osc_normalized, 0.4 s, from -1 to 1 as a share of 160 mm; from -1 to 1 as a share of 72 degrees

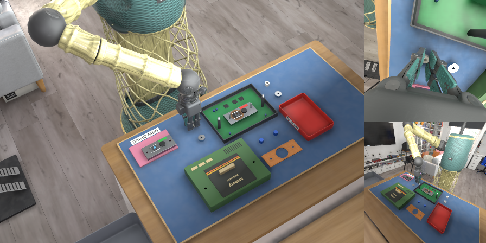R 685 -176 35, -1 0 -100, 100 -3 -1, 13. Camera 1656 -651 1429, -56 25 -79, 51 85 -9

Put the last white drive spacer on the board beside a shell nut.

[0.001, 0.003, -0.004, 0.001, 0.002, 0.000, 0.02]
